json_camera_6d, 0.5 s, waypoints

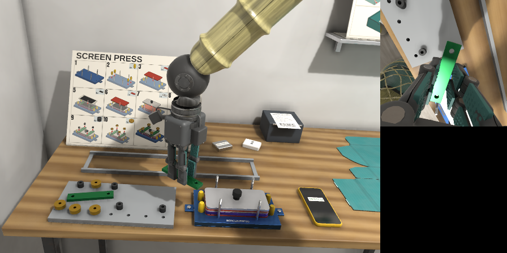R -19 105 739, -7 89 45, 61 -32 72, 21. Base. Camera 533, 7 -89 -46
{"arm": {"position": [-0.019, 0.105, 0.739], "rotation": [-0.786, -0.324, 0.526, 0.614, -0.320, 0.721], "gripper": 0.021}, "base": [0.000, 0.000, 0.000]}

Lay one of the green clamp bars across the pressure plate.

{"arm": {"position": [0.057, 0.113, 0.734], "rotation": [-0.089, -0.455, 0.886, 0.994, 0.010, 0.105], "gripper": 0.011}, "base": [0.000, 0.000, 0.000]}
